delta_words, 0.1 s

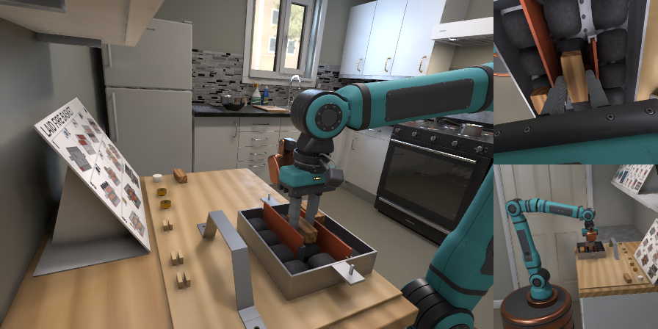R 135 278 474, 0 100 -1, -90 0 -44, 31. Camera 355, 2 32 95, 100 -7 0

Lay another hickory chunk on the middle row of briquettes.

R down 5 tipaway 0 close 2
